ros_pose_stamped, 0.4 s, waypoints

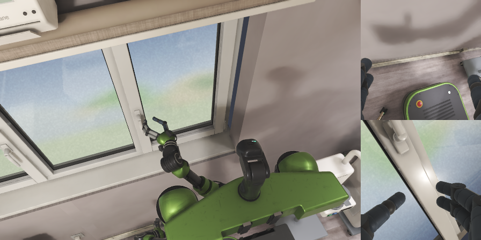R 557 226 1496, 89 44 16, -46 82 34, 42, tips 0 -30 145, 12 29 146, -12 29 146. L 295 276 806, 54 -42 -73, -34 -90 27, 126, tips 0 75 145, 12 -74 147, -12 -74 147. Camera -248 267 2551, 58 -13 -80, -29 -96 -5
right_pose: {position: {x: 0.5571, y: 0.2263, z: 1.4962}, orientation: {x: -0.033, y: 0.648, z: 0.301, w: 0.699}}
right_gripper: {position: 0.0418}
right_thumb: {thumb_x: 0.0000, thumb_y: -0.0301, thumb_z: 0.1452}
right_index: {index_x: 0.0115, index_y: 0.0288, index_z: 0.1464}
right_middle: {middle_x: -0.0115, middle_y: 0.0287, middle_z: 0.1463}
left_pose: {position: {x: 0.2945, y: 0.2758, z: 0.8058}, orientation: {x: 0.923, y: -0.119, z: 0.317, w: 0.185}}
left_gripper: {position: 0.1261}
left_thumb: {thumb_x: 0.0000, thumb_y: 0.0752, thumb_z: 0.1454}
left_index: {index_x: 0.0115, index_y: -0.0741, index_z: 0.1465}
left_middle: {middle_x: -0.0115, middle_y: -0.0741, middle_z: 0.1465}

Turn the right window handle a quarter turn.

right_pose: {position: {x: 0.5915, y: 0.2545, z: 1.3401}, orientation: {x: -0.142, y: 0.737, z: 0.166, w: 0.640}}
right_gripper: {position: 0.0409}
right_thumb: {thumb_x: 0.0000, thumb_y: -0.0296, thumb_z: 0.1451}
right_index: {index_x: 0.0115, index_y: 0.0289, index_z: 0.1463}
right_middle: {middle_x: -0.0115, middle_y: 0.0288, middle_z: 0.1462}
left_pose: {position: {x: 0.2946, y: 0.2758, z: 0.8058}, orientation: {x: 0.923, y: -0.120, z: 0.317, w: 0.184}}
